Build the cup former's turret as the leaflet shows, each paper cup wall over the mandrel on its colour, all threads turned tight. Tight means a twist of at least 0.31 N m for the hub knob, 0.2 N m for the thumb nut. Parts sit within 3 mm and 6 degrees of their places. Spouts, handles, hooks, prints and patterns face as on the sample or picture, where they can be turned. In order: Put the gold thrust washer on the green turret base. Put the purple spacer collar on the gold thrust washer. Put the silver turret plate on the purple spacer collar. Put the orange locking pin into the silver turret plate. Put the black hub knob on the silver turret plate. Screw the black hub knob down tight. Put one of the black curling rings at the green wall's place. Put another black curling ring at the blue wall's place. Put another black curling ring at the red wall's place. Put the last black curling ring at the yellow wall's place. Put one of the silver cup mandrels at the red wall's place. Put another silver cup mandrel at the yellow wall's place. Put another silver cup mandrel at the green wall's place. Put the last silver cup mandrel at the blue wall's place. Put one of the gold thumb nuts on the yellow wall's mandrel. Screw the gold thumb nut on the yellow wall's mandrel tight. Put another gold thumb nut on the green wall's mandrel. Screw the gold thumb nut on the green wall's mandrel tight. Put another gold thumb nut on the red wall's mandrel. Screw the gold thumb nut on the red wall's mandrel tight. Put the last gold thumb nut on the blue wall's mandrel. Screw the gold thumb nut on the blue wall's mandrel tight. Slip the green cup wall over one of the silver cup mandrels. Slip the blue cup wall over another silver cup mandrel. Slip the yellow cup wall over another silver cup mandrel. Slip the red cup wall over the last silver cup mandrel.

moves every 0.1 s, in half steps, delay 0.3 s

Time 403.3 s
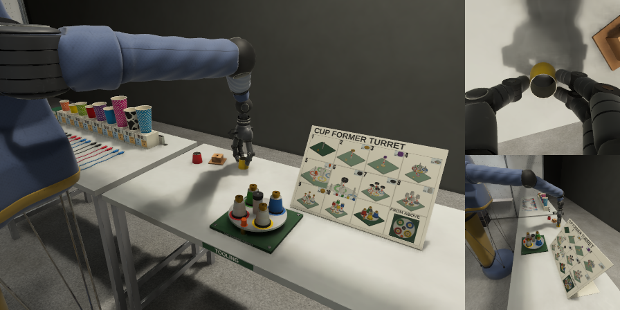C525 R509674614500600500448500586037t500469677i515529678m485528678e499543515

R506458416500522500500
R506462402500524502500e563478415
R507462396500526502500
R507460394500526502500
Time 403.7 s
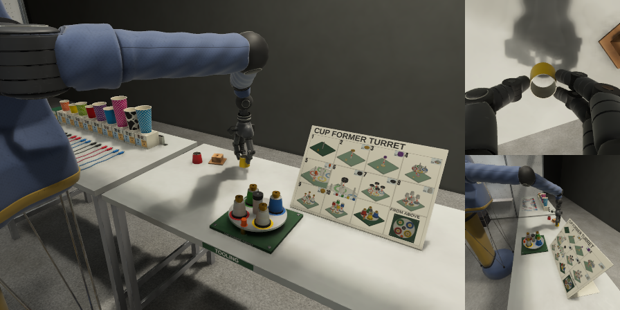C525 R510667603501600501457500590037t500470677i515528678m485528678e507538505

R505464394498526502500
R507464394498528502500
R507464396498528502500e540484408
R507462394498528502500
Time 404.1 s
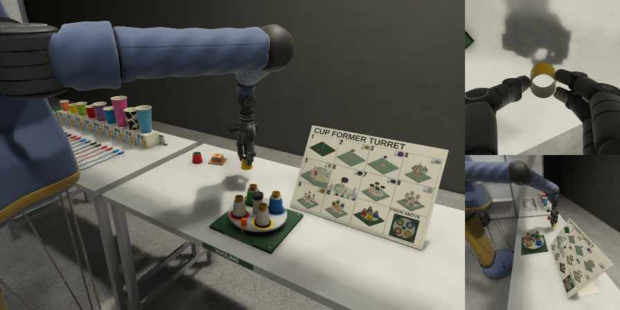C525 R512659581501600501474499597036t500470677i515528678m485528678e522533484

R507462396498526500500e530470409
R507464394498526500500e526460408
R507462396498526502500e522466406
R507462394498528502500e518480402
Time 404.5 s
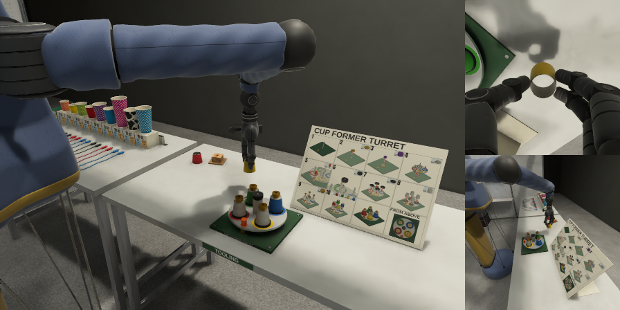C525 R514652559501600501494499600036t500470677i515528678m485528678e531529462

R505470394498528502500e515494399
R507470394498528502500e514496391
R507476392498526502500e507500396
R507482392498526500500e503504394
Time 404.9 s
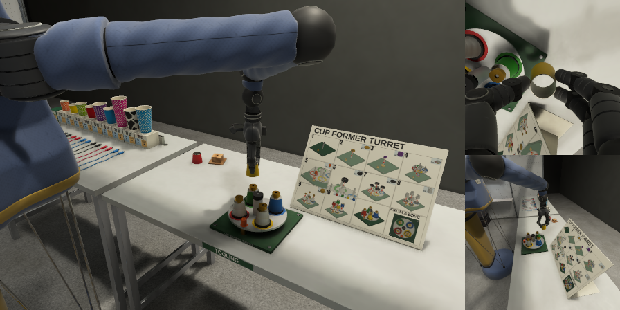C525 R516645537501600501514499599036t500470677i515528678m485528678e536522441

R507488392498528500500e500510387
R507488392498528500500e496508385
R508492390498528502500e490510384
R506494402500526502500
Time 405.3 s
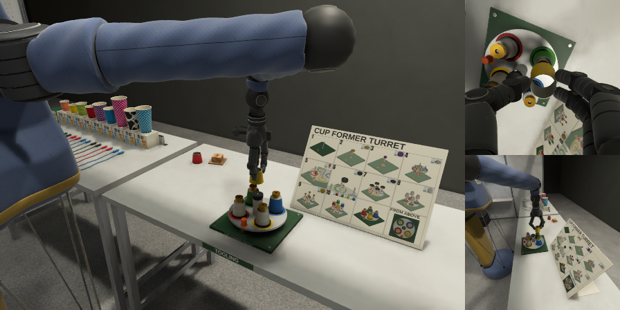C525 R518641514501600501534499594036t500470677i515528678m485528678e538521417

R505500416498522500500
R502504440498516500500
R501506464498510500500
R498504482
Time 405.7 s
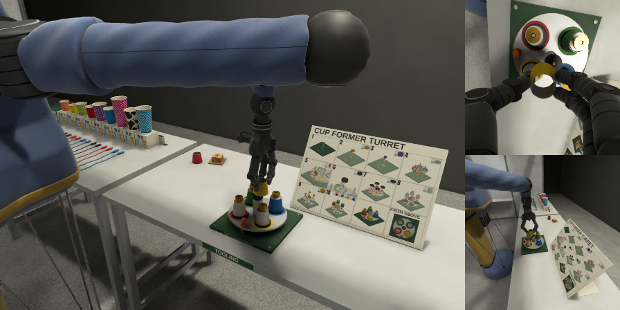C525 R520640492500600501552499586036t500470677i515528678m485528678e536523393

hold
hold
hold
R498502498
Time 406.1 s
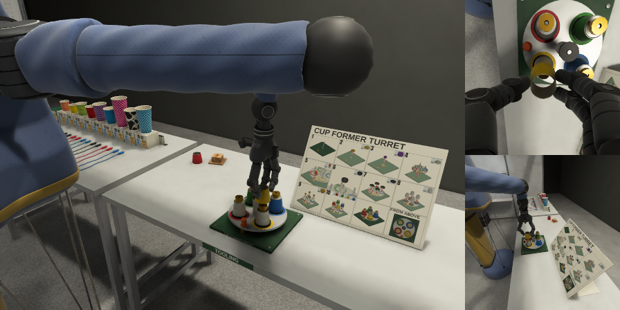C525 R521641485500600500557500582036t500470677i515528678m485528678e534525384

R500508498
R500516500
R500524500502500502500
R498532500
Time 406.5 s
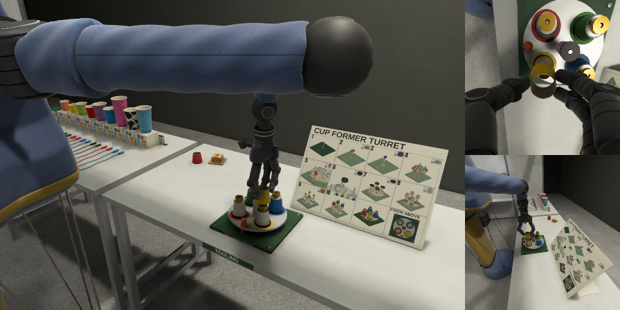C525 R521642485500600500557500582036t500470677i515528678m485528678e534525384

R498538500
R496544500
R498548500
R496548500
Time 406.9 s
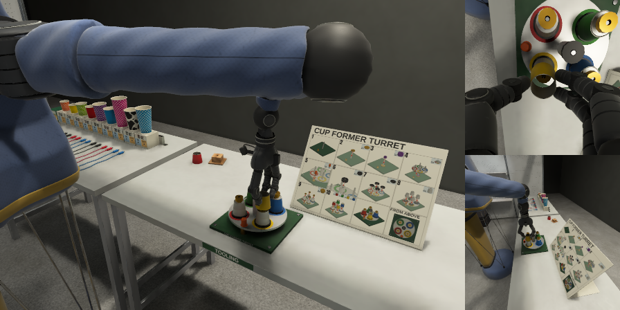C525 R521648485499600500557500582036t500470677i515528678m485528678e534527384

R496542500e503508510
R496526500
R498510500
hold
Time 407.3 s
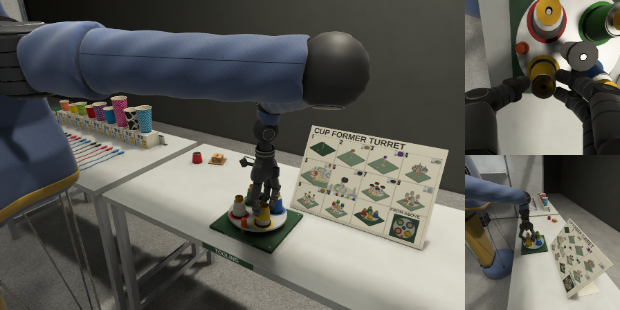C525 R521659485499600500557500582036t500470677i515528678m485528678e535531387

hold
hold
Rt500501500i500499500
Rt500501500i500499500m500499500
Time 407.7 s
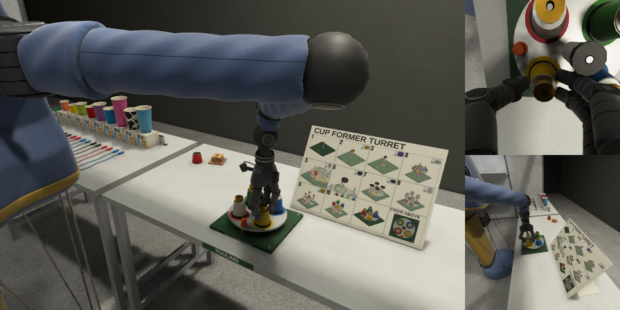C525 R521662485499600500557500582036t500470677i515528678m485528678e535531388

Rt500498500i500502500m500502500
Rt500497500i500503500m500503500
Rt500496500i500504500m500505500
Rt500496500i500505500m500505500
Rt500497500
hold
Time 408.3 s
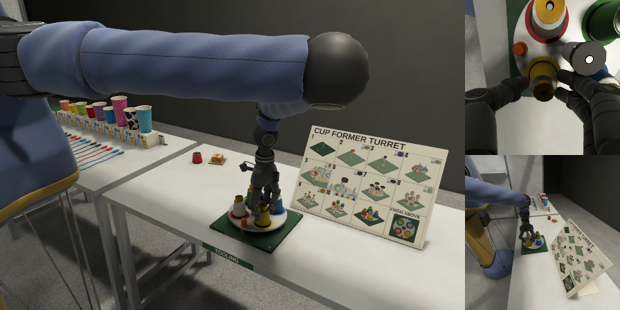C525 R521662485499600501557500582041t500467677i515531678m485530678e535531388

hold
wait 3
R496490500
R496478500
R498458500
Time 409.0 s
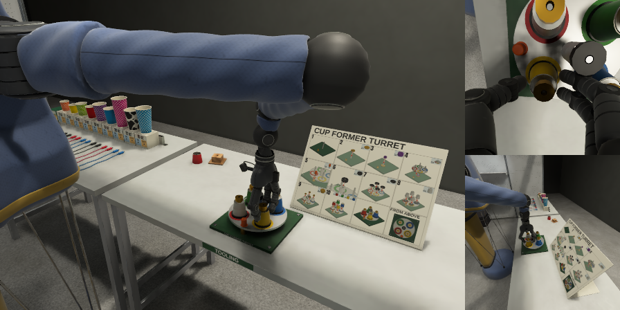C525 R521662485499600501557500582049t500464677i515535678m485535678e535531388

R496434501
R491422509500496500500
R487420523500492500500
R476436543498486500500e509470539
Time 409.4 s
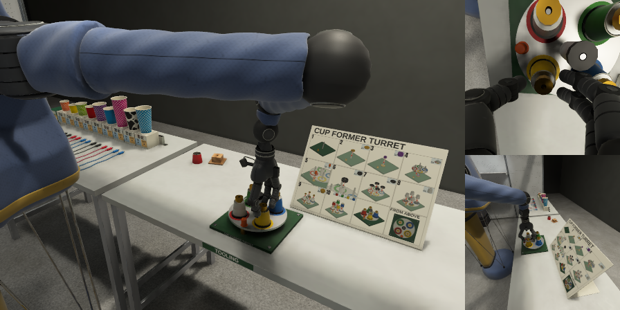C525 R521656485499600501557500582049t500464677i515535678m485535678e535530386

R467456568498478500500
R457478587498472500500
R452494595498470500500
R449502598500468500500e508494616
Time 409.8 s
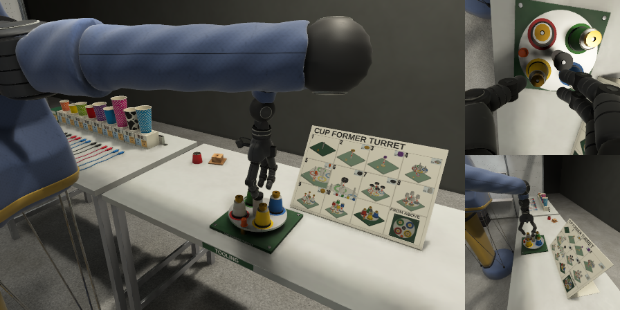C525 R518642491499600501550499587049t500464677i515535678m485535678e535525388

R449506598500468500500e504492615
R451506599502468498500e498494615
R449506598502466500500
R450512596502466500500
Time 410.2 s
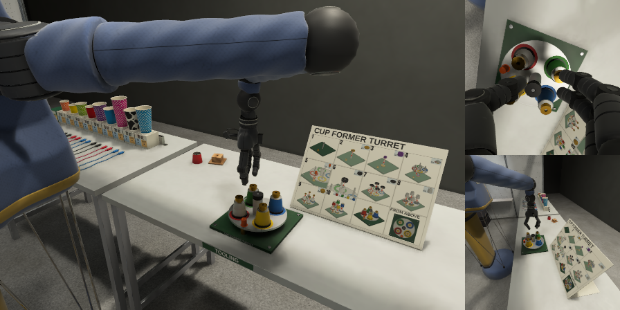C525 R509641512499600500529500596049t500464677i515535678m485535678e538522412

R451512599502468500500
R451512599502468500500e478506610
R449512598500468500500e474500612
R451510599502468498500e468504609
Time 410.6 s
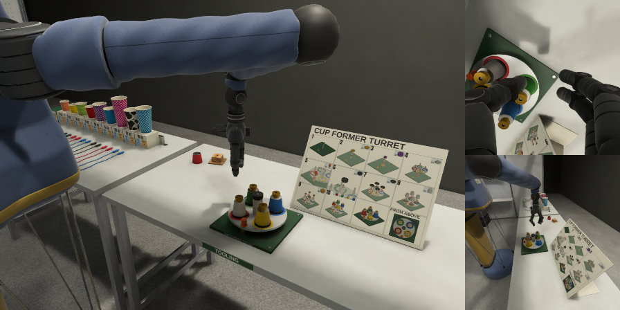C525 R499644533500600500505500600049t500464677i515535678m485535678e537521437

R449510600502468498500e467508603
R452512597502468500500e463508598
R451512599502468500500
R452512597502468498500
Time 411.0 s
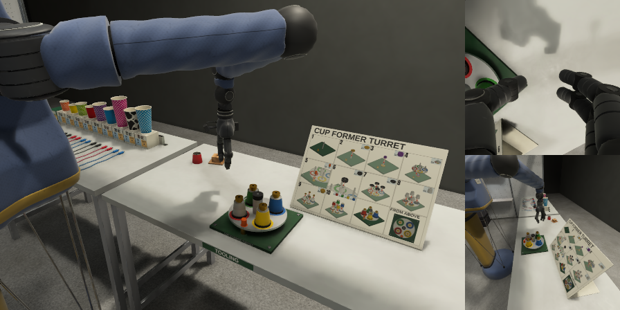C525 R489647555500600500481500598049t500464677i515535678m485535678e531521462

R449512598502466498500
R451510599502468500500e446508592
R451510599502468500500e440504591
R449512600502468498500
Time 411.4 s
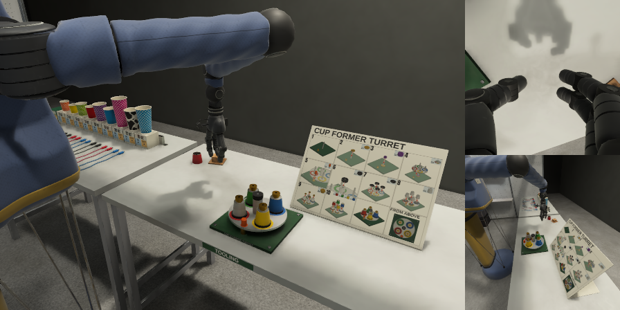C525 R479650576500600500458500591049t500464677i515535678m485535678e522523484

R449510598502468498500
R452510597502468500500
R451512599502466500500e418512589
R452514597500468498500e410510590
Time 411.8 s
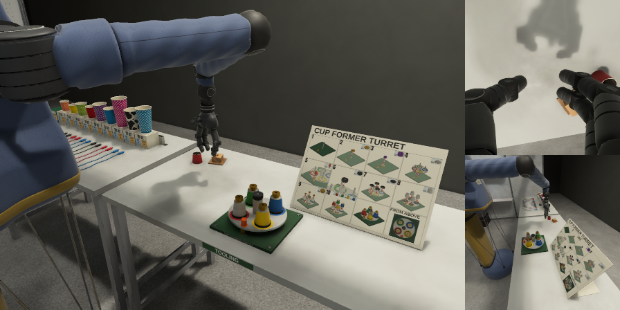C525 R469653597500600500438500578049t500464677i515535678m485535678e508524504

R450516596502468498500e409516583
R455522585502472498500
R467520568502478498500
R476522547502484500500
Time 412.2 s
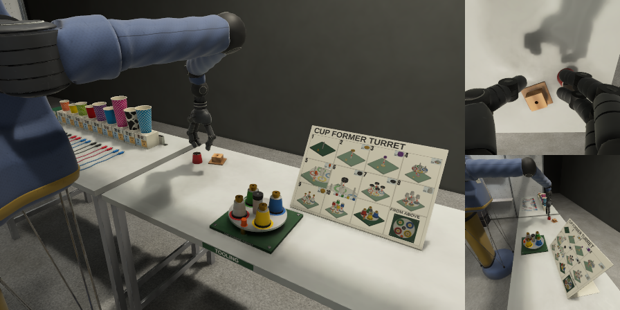C525 R459657619500600499421500561049t500464677i515535678m485535678e491525523

R487522525502492500500
R493514509502496498500
hold
hold
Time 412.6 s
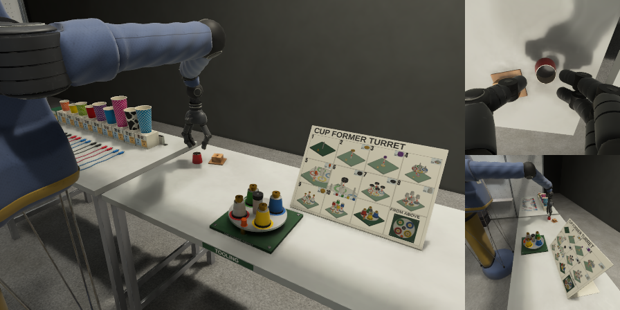C525 R453662632499600499412500548049t500464677i515535678m485535678e476530534

hold
R496506500
R494516497
R494530497
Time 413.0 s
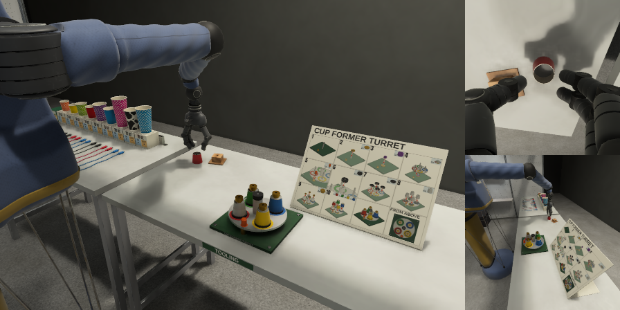C525 R452663633500600500412500547049t500464677i515535678m485535678e474532536

R494540497
R494540497
R496532498
R498518498
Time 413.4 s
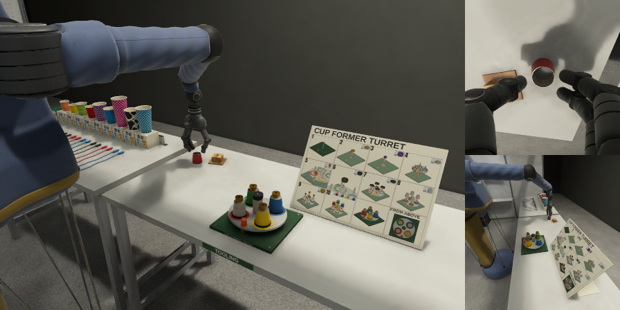C525 R452668633500600500412500547049t500464677i515535678m485535678e473534536

R498508498
R498500498
hold
hold
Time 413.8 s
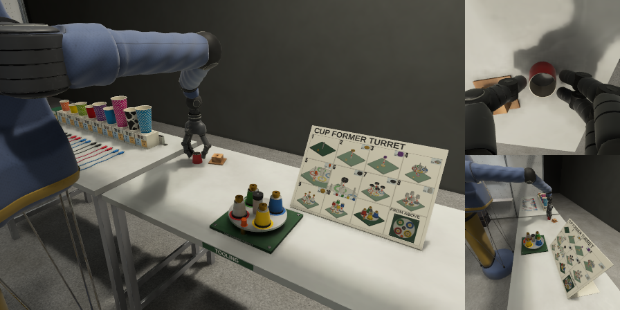C525 R451674632500600500412500547049t500464677i515535678m485535678e472539536

hold
Rt500505500i500494500m500495500
hold
Rt500505500i500494500m500495500
Rt500505500i500494500m500495500
Rt500501500i500499500m500495500
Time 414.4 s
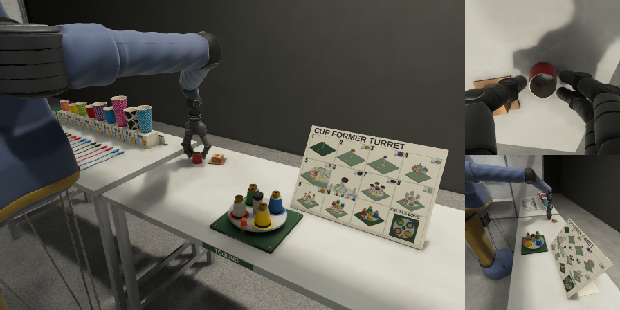C525 R452675632500600500412500547047t500465677i515534678m485534678e472540536

Rm500495500
Rt500503499i500497499m500499500
Rm500501500
R499494496
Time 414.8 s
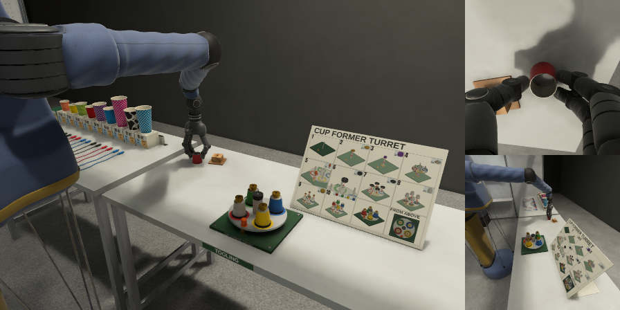C525 R452675632500600500412500547038t500469677i515529679m485528678e472540536

R499486492500498500500m500500499e500490500
R505476478500494500500m500499499
R511468459500488500500
R520466438500482500500
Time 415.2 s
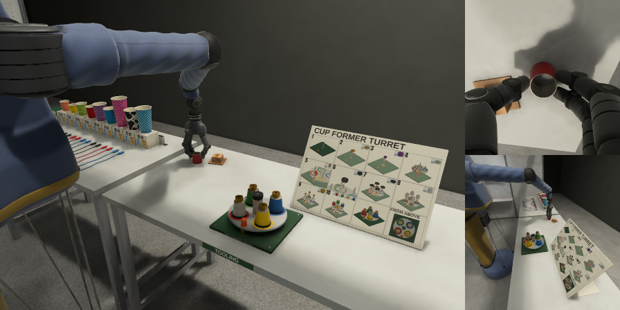C525 R452674632500600500412500547037t500469677i515529679m485528678e473540536

R529468417500476500500
R534472404500472500500
R537472400498470500500e570460436
R535474400498468502500e565454436
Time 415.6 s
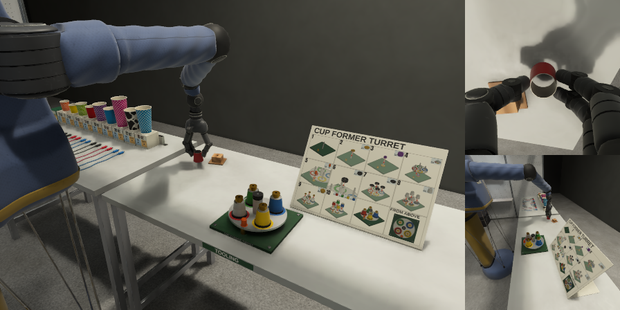C525 R454669624500600501408500540037t500469677i515529678m485528678e481532530

R533474399498468502500
R535472398498470500500
R535474398498470500500
R537474398498470500500e551466428
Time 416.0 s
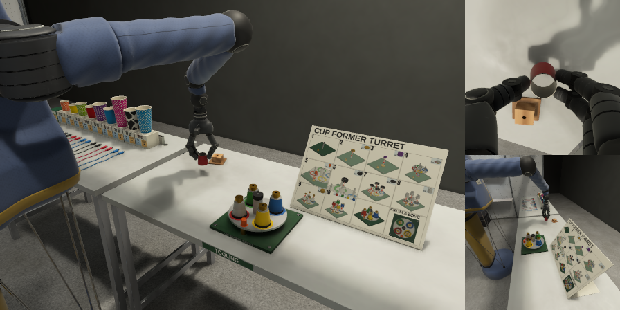C525 R462664603500600501402500519036t500470677i515529678m485528678e498522516

R537474398498468502500e548462425
R535474400498468502500
R535472400498470500500
R535474400498470500500e552502404
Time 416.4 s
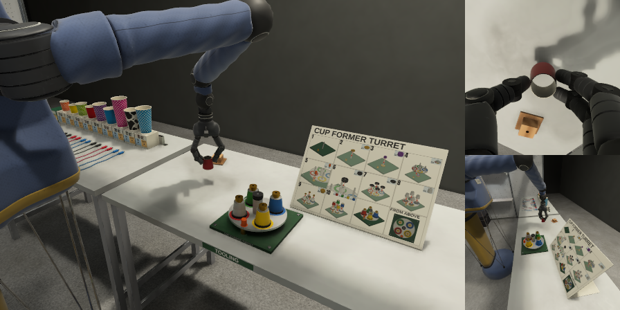C525 R470658582500600501400501496036t500470677i515529678m485528678e511513499

R535474400498470500500e553510396
R535476398498470500500e545504399
R535474400498470500500e544512391
R533474399498470500500e538514390
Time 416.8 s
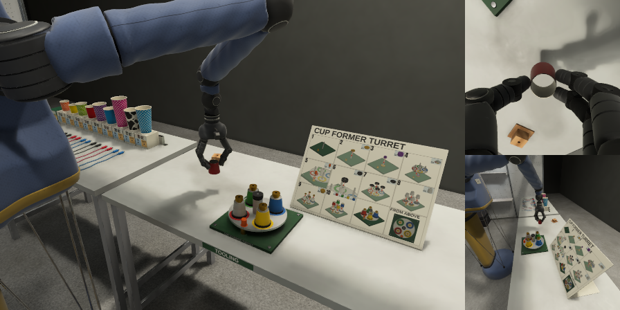C525 R478653560500600501404500474036t500470677i515529678m485528678e522508480

R535474400498470500500e530498391
R535472402498470500500e524488390
R533472399498470500500e518488389
R535474400498470500500e514492385
